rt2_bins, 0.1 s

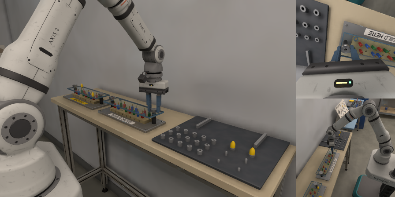R 558 122 77, 0 0 -100, -47 88 0, 29. Base. Camera 48 -515 373, 58 76 -29, 80 -61 -1

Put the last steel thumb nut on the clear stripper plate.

0 128 128 128 128 128 129 154 128 128 128
